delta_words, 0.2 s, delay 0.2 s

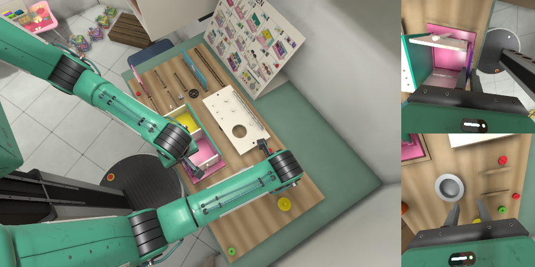R 178 747 108, 0 100 0, 86 0 52, 41. L -101 699 172, -3 100 4, -86 -1 -52, 10. Base. Camera 1620, -5 93 35, 100 6 0

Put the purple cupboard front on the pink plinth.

R right 0 L down 7 near 2 tipnear 1 tipright 1 close 10 B500500500
